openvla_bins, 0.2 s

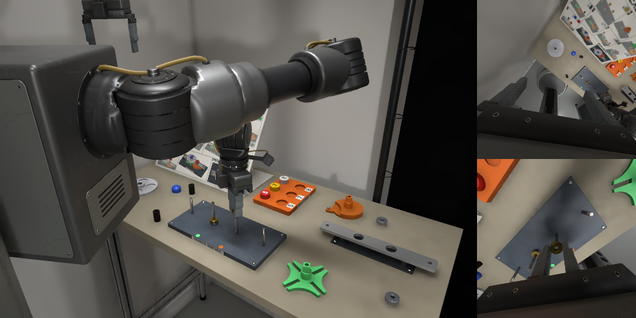R -7 128 889, 2 90 43, 39 39 -84, 23. L -337 -300 932, 2 91 42, 99 5 -16, 110. Base. Camera 586, -2 -91 -42

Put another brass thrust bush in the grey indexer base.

128 130 129 128 128 128 0 128 128 128 128 128 128 255 128 128 128
